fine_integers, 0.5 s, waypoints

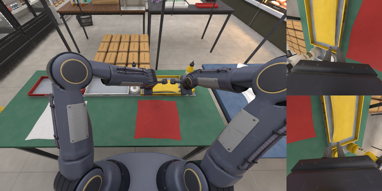R 541 -242 83, 47 1 -88, 88 0 47, 16. L 540 -29 83, 47 0 -88, -88 0 -47, 16. Base. Head 0 52. Camera 49 -1 648, 61 0 -79, 0 -100 0
54057,-24233,8313,19416,19524,4948,1639,53981,-2868,8291,-19502,19427,-4906,1621,0,0,0,-11,9071

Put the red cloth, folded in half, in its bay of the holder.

37883,-19691,9256,22492,21869,-4,4718,38600,1323,9164,-21885,22520,-58,4521,4,-11,-1,-34,9072
